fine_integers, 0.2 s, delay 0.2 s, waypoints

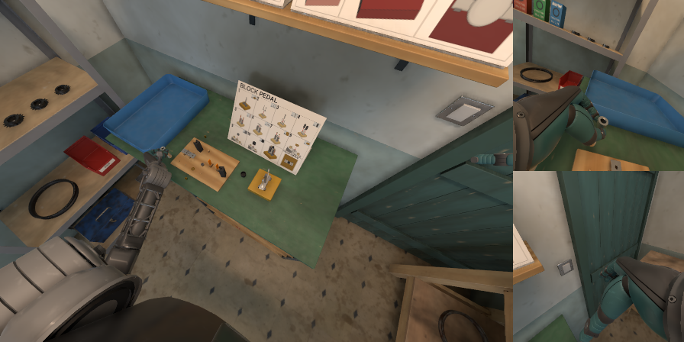R 539 -258 542, 49 29 -82, 50 -87 0, 96, tips 15 -12 123, 21 106 124, 4 106 125, -13 107 122. L 370 628 97, 77 27 -58, 34 -94 1, 2, tips 15 -36 124, 16 -62 125, 6 -44 65, -10 -41 58. Base. Head 31 64. Camera 213 32 775, 38 22 -90, 51 -86 0
53946,-25794,54206,-27584,-7391,-8641,9600,1495,-1203,12307,2112,10566,12423,395,10634,12532,-1255,10670,12162,37040,62787,9698,-26328,-4667,-13554,190,1520,-3582,12362,1607,-6180,12476,645,-4365,6489,-978,-4111,5763,0,0,0,5328,11153

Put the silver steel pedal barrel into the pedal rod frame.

53934,-25783,54226,-27512,-7572,-8522,9600,1492,-1200,12307,2113,10562,12425,393,10631,12533,-1256,10666,12164,39205,54139,13586,-26857,-3495,-13774,0,1609,-4436,12089,1739,-5245,12179,642,-4412,6379,-1028,-4274,5562,0,-64,-1,5330,11152
